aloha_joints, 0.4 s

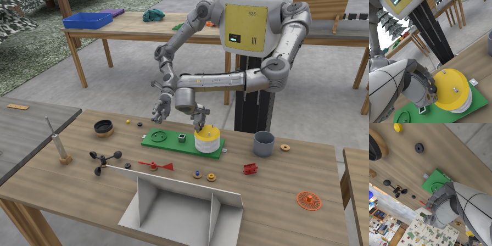R joints 12 48 -50 114 -16 -40 -113, 621 -218 129, 94 30 16, 15 7 -99, 19, tips 16 33 134, 26 68 136, 6 69 135, -11 43 71. L joints 71 23 -68 74 111 -94 -100, 577 9 119, -1 0 -100, 96 29 -1, 27, tips 15 -30 134, 26 -74 136, 6 -71 135, -12 -46 60. Torso joints 792. Base. Camera 1369 545 847, -64 -50 -59, -57 82 -7
[1.241, 0.401, -1.195, 1.288, 1.929, -1.647, -1.754, 0.26, 0.015, -0.030, 0.134, 0.026, -0.074, 0.136, 0.006, -0.071, 0.135, -0.012, -0.046, 0.060, 0.210, 0.845, -0.870, 1.995, -0.276, -0.693, -1.964, 0.19, 0.016, 0.033, 0.134, 0.026, 0.068, 0.136, 0.006, 0.069, 0.135, -0.011, 0.043, 0.071, 0.792, 0.000, 0.000, 0.000]

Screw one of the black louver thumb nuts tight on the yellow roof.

[1.160, 0.555, -1.166, 1.501, 1.888, -1.310, -1.253, 0.26, 0.015, -0.030, 0.134, 0.026, -0.075, 0.136, 0.006, -0.071, 0.134, -0.012, -0.046, 0.060, 0.210, 0.844, -0.871, 1.996, -0.276, -0.694, -1.964, 0.19, 0.015, 0.033, 0.134, 0.026, 0.069, 0.135, 0.006, 0.068, 0.135, -0.011, 0.044, 0.070, 0.792, 0.000, 0.000, 0.001]
